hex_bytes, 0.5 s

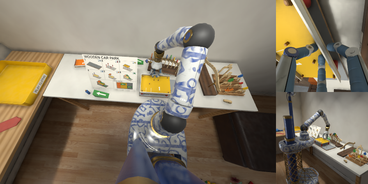R 150 698 469, -1 96 -26, 86 14 50, 23, tips 0 -18 146, 18 11 146, -17 9 146. Base. Camera 784, 0 92 40, 100 0 0

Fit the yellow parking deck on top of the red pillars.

7C17FA726800800800AC880076780387483D80576886C812800800800
